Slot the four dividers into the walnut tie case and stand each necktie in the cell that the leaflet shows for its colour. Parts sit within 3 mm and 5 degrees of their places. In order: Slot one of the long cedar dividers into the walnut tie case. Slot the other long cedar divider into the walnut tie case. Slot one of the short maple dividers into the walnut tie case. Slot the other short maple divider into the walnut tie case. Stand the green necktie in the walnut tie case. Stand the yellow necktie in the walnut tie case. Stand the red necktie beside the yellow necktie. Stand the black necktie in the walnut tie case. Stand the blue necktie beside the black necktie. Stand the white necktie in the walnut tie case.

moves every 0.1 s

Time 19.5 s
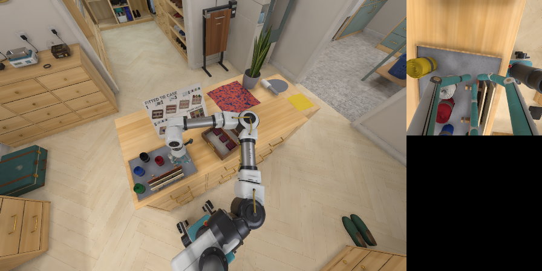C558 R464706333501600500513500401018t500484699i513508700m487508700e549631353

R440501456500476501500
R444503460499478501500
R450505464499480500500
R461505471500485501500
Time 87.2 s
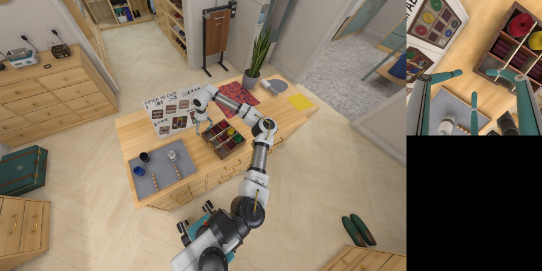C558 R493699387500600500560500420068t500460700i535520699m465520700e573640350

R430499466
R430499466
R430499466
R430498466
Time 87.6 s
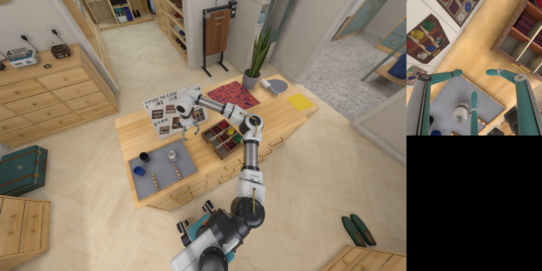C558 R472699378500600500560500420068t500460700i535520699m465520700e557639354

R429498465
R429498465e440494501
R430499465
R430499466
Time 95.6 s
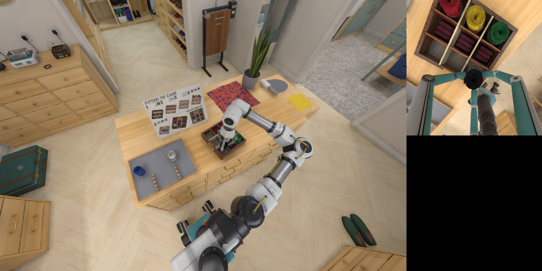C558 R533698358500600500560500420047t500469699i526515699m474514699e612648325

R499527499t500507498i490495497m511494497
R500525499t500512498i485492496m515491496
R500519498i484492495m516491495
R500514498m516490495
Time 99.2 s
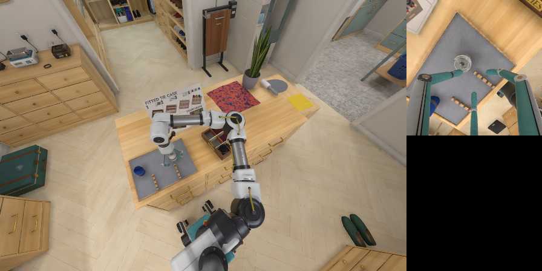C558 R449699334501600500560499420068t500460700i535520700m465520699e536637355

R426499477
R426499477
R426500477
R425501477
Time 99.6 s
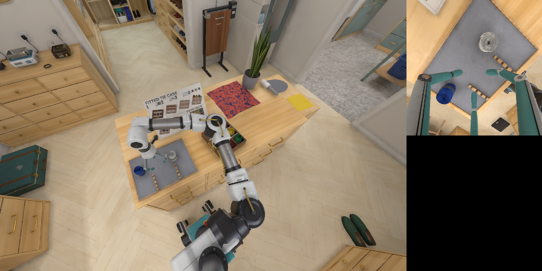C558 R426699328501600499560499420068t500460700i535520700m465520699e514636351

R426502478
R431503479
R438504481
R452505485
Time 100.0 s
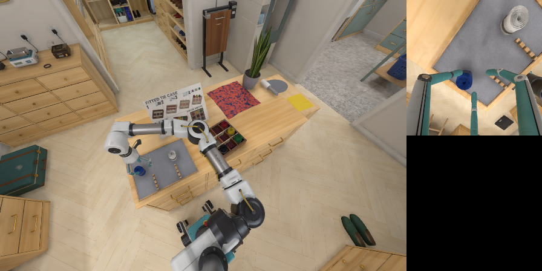C558 R406701322501600499560499420068t500460700i535520700m465520699e494636342

R466506489
R480505493
R489504496
hold
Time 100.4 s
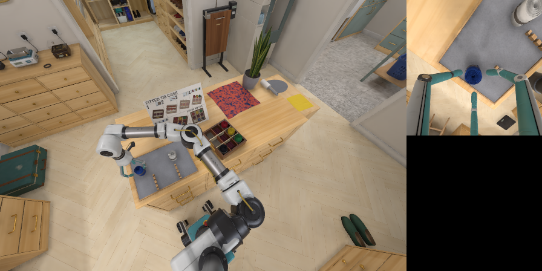C558 R399703320501600500560499420068t500460700i535520700m465520699e486637337

R498501498
R499500498
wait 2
R499503499
R499508500
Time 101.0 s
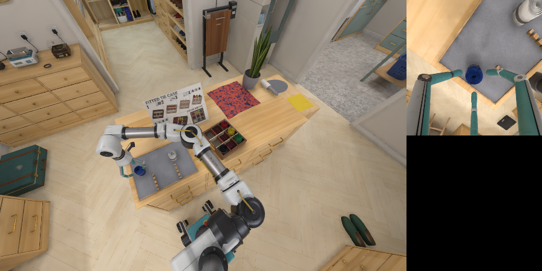C558 R398703320500600500560500420068t500460700i535520700m465520699e486637337

R499514501
R499517500t500503500i497498500m502499500
R500515500t500505500i495497500m507496500
R500512499t500505500m509495500
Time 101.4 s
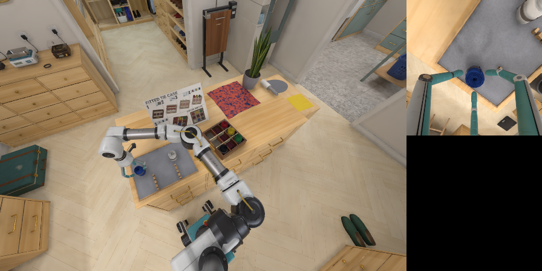C558 R398708321500600500560500420062t500463700i532519700m467519699e486640337

R500508499t500506500i495497500m504498500
R500505499t500501500i499499500
Rt500505499i494496499m506497499
Rt500510497i487492496m514492496
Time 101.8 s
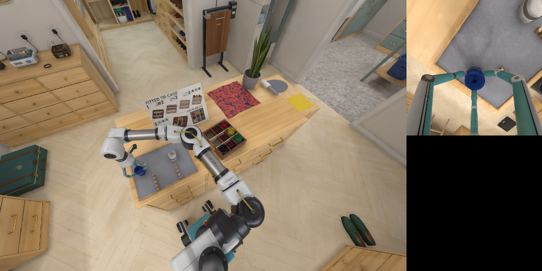C558 R398710321500600500560500420052t500467700i529516700m472516699e486641337

Rt500516496i479488494m521488494
hold
hold
R500491498
R500482498t500513497i483491495m517490495
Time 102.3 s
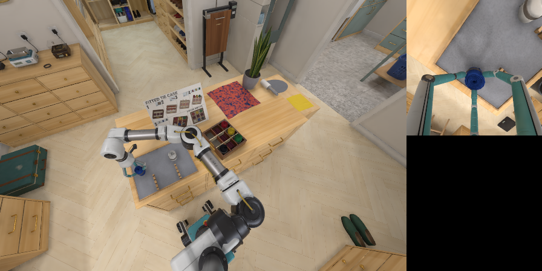C558 R398709321500600500560500420046t500470699i526515699m475514699e486641337

R501471499t500512497i484491495m516491495
R504464500t500510498i486492496m514491496
R512462503t500509498i488492496m513492496
R521464507
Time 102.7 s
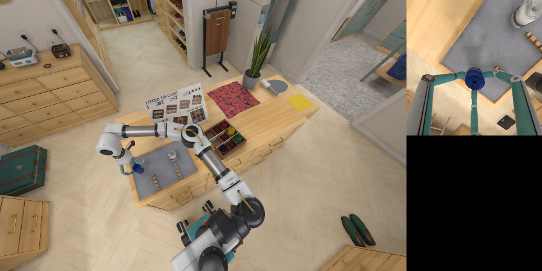C558 R400699322500600500560500420045t500470698i525515699m476514699e487636337

R534469512i489492497m512492497
R544475517e541485522
R554481522e550489526
R561486524
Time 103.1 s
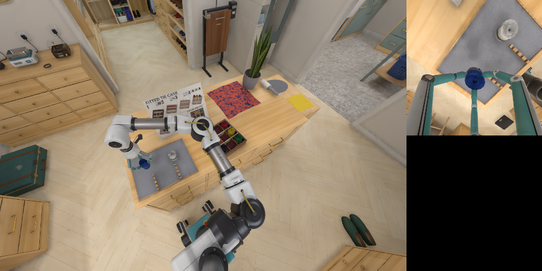C558 R413691327499600500560500420045t500470698i525514699m476514699e498631343

R566489526
R568492526
R568495526t500509498i490493497m511492497
R568497526m510492497
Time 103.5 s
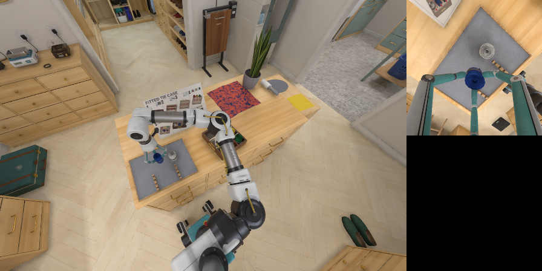C558 R434689335499600500560501420045t500470698i525514699m476514699e518630351

R568498526t500508498
R569499527
R569499527
R569499527t500510498i489492497m512492496
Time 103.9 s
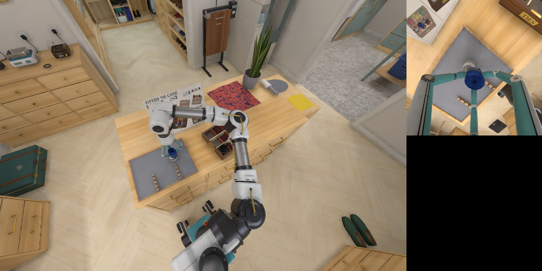C558 R455689344499600500560500420045t500469698i525514699m475513699e539633354

R568499527t500511498i488491497m514491496
R568499526e568508494
R568499526m513491496e568507490
R568498526m512492496
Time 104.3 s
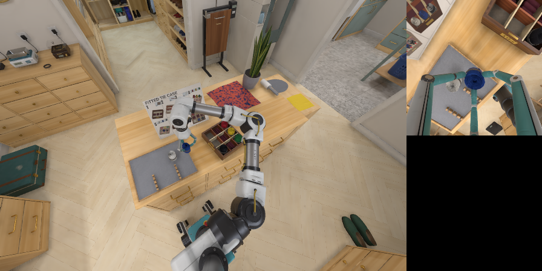C558 R475689353499600500560500420045t500469698i525513699m476513699e560635353

R569499526
R569499527t500510498i489493497m511492497
R569500527
R568501527t500509498i490493497m510493497
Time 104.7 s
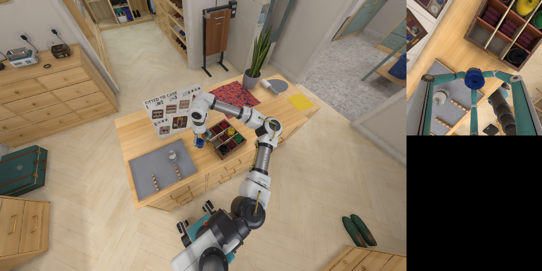C558 R496689361499600500560500420045t500469698i525514699m476513699e579638348

R567503527
R566505526
R559508522t500510498i490492497m510492497
R549510518
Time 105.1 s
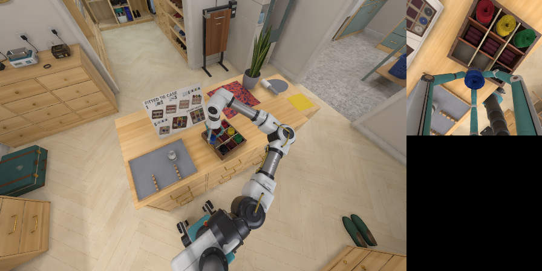C558 R515691369499600500560500420045t500469698i526513699m476513699e594642340

R533511512
R520510507
R509507503
hold
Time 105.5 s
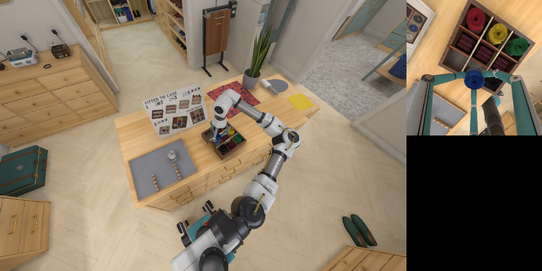C558 R522695372500600500560500420045t500469698i526513699m476513699e600645336

hold
hold
hold
R500505498e503499498
R500511498
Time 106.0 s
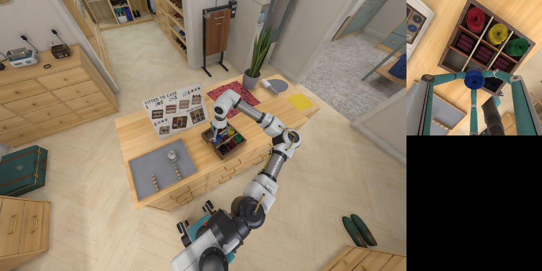C558 R522696372500600500560500420045t500469698i526513699m476513699e600645336

R500520498
R500525499
R499527499
R500525499
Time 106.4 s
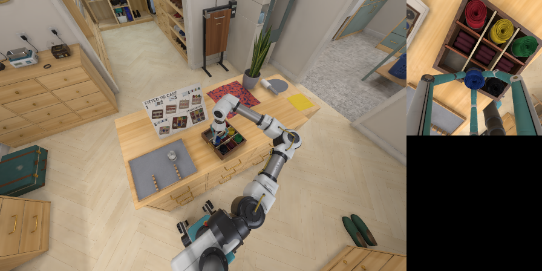C558 R522703372500600500560500420045t500469698i526513699m476513699e601646335

R500519498
R500514498
R499508498
R499505499t500507499i492495498m508495498
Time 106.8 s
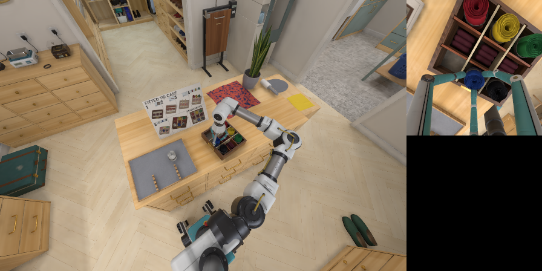C558 R522708372500600500560500420045t500469698i526513699m476513699e602647335

R499502499t500502499i497498499m503498499
R500501499t500499500i501500500m499500500
Rt500499500i501501500m499501500
Rt500499500i501501500m499501500
Rt500498500i502501500m498501500
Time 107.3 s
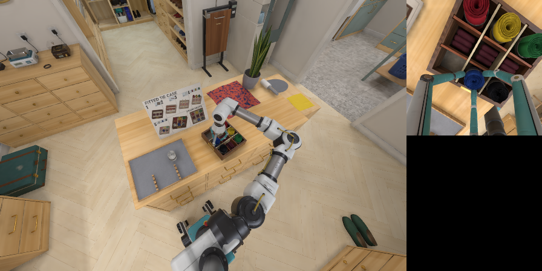C558 R522709372500600500560500420050t500467699i528514699m474514699e602647335

Rt500494500i506503500m494504500
Rt500494500i505504500m493505500
Rt500497501m495504501
R499497498t500498501i503503501m497503501
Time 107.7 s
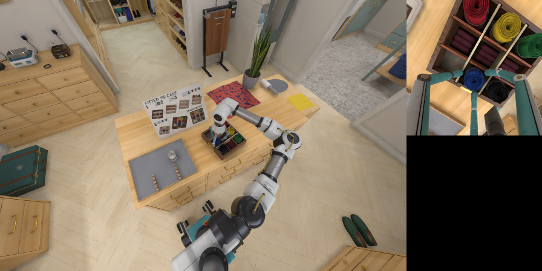C558 R522709372500600500560500420063t500461699i533518699m467519699e602648335

R499491498
R499482498m499501500
R497476498
R492473496
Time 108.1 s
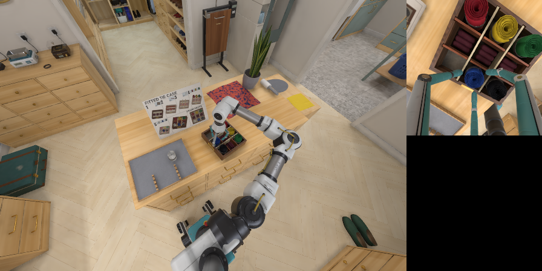C558 R522705372500600500560500420067t500460700i535520700m465520700e602647335

R479478491
R464483486
R448488481e465490523
R437492477e457488526
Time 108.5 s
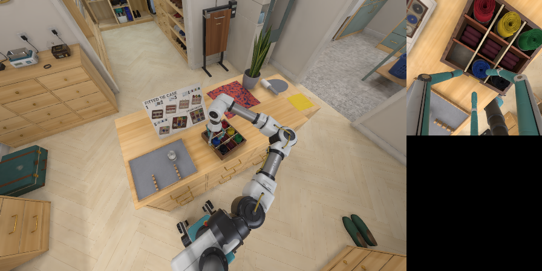C558 R513700369500600500560500420067t500460700i535520700m465520700e595645340

R431495474
R429496473
R428498472
R428498473
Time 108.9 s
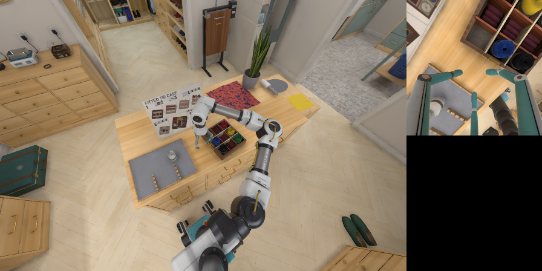C558 R492699362501600500560500420067t500460700i535520700m465520700e578641348

R428499472
R428499473e436494516
R428500472e435493512
R429501473e434492508
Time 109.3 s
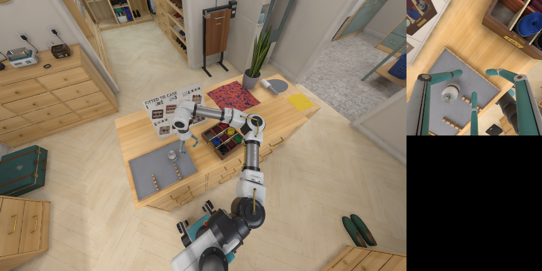C558 R471699354501600500560499420067t500460700i535520700m465520700e558639354

R434503475e438497505
R441505477e444499502
R454506482
R467506487501500501500
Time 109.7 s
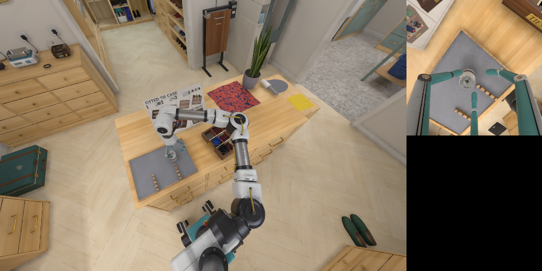C558 R452701347501600500560499420067t500460700i535520700m465520700e540638355

R480505491
R489504495
R495502497
hold
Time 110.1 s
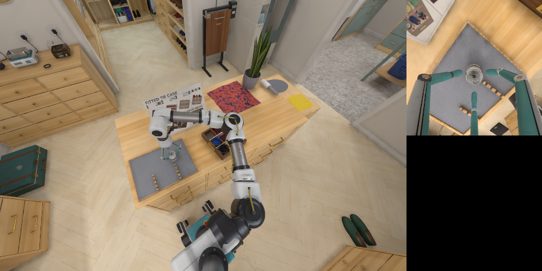C558 R447702346500600500560500420067t500460700i535520700m465520700e535638355

hold
hold
hold
R500503499
R499508499
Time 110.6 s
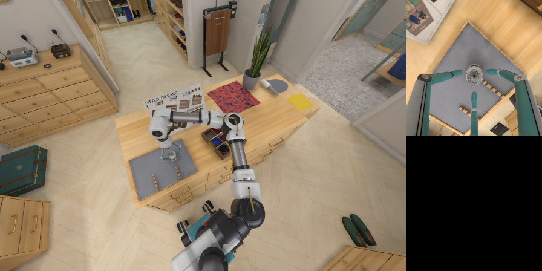C558 R447703346500600500560500420067t500460700i535520700m465520700e535638355

R499514499
R499516499t500503500i497499500m502498500
R500515499t500505500i495498500m507496500
R500511499500500500500t500505500m504497500
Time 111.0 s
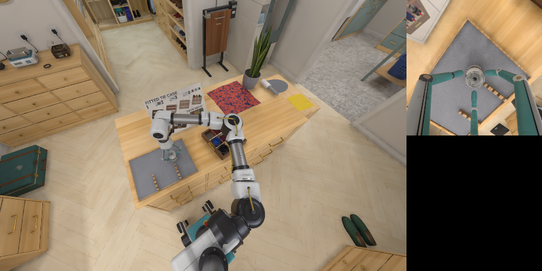C558 R447708346500600500560500420059t500464700i532518700m469518700e535641355

R500508499t500505500i495497500m505498500
R500505499t500505500i495497500m504498500
Rt500504499i494497499m506496499
Rt500509498i488493497m512493497
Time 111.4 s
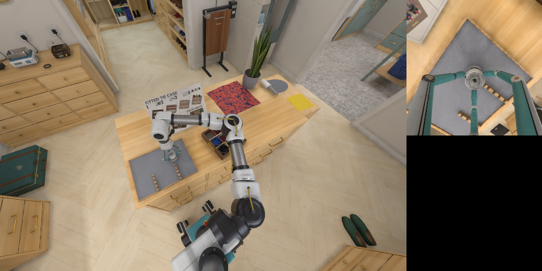C558 R447710346500600500560500420050t500469699i528516699m473515699e535642356

Rt500515496i480488494m520489494
Rt500515496i479488494m521488494
Ri480488494m520489494
Rt500513497i481489494m519489494
R500498498t500511498i483490495m518490495
R500492498i484491496m517491496
R500483498t500510498
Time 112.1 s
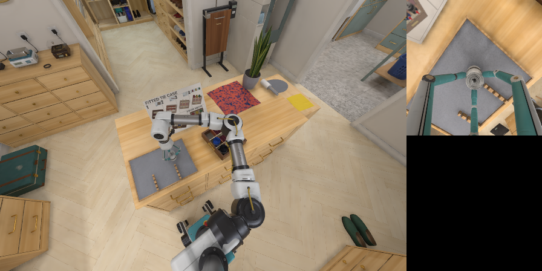C558 R447709346500600500560500420046t500471698i526514699m474515699e535642355

R500473499t500509498i486493496m515492496
R502467500t500507498i488495497m513493496
R509466505t500506499i489496498m511494497
R518468511t500505499i490497498m510494497
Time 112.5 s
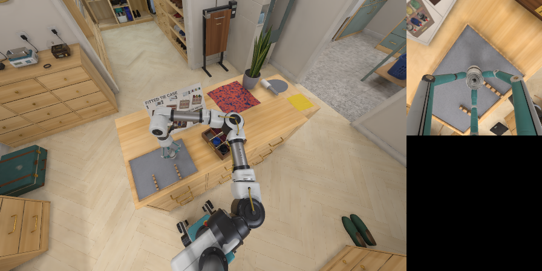C558 R448700347500600500560500420046t500471698i526514699m474515699e536638355

R530473518m511494497
R541478524t500505499
R549483530i491496498
R555487533
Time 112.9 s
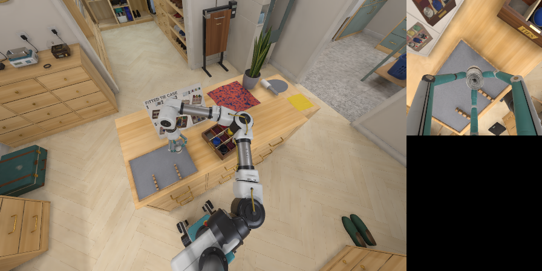C558 R460694355500600500560500420046t500471698i526515699m474515699e546636355

R559491536e555501494
R560494537i490496498
R561496537
R561498537
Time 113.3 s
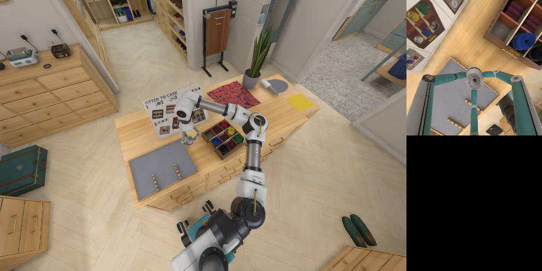C558 R479692366500600500560500420046t500471698i526515699m474515699e563637353

R561499537
R561500537
R560501536
R558502535
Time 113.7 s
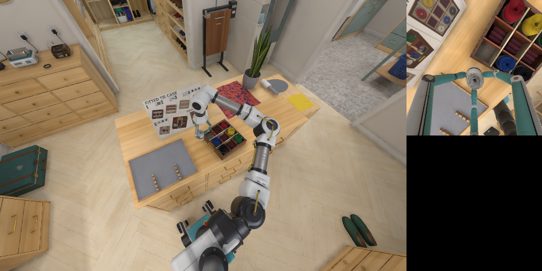C558 R497692378500600500560500420046t500471698i526515699m474515699e577639349

R552503531
R543505526
R530506518
R519506511e512501494
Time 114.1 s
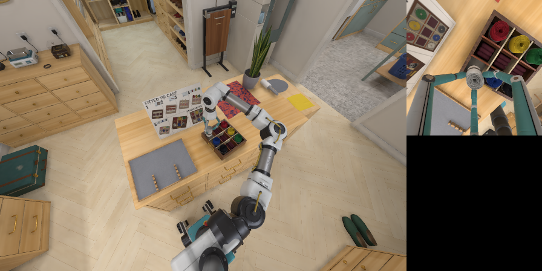C558 R509694386500600500560500420046t500471698i526515699m474515699e585642345

R510504505
hold
hold
hold
hold
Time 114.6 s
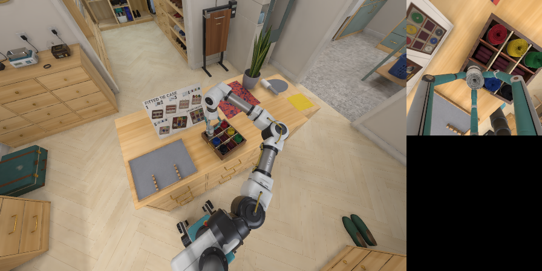C558 R511695387500600500560500420046t500471698i526515699m474515699e587641344

R499504499
R499510499
R499519499
R500525498
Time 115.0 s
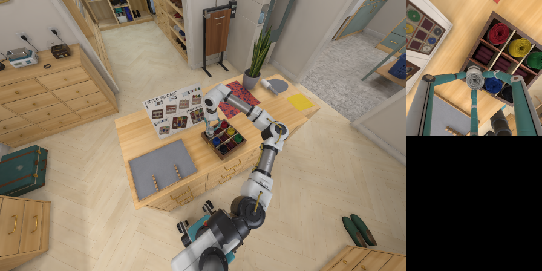C558 R511699388500600500560500420046t500471698i526515699m474515699e587642344

R500526498i491495498m512495497
R500524498
R500519499
R500514499
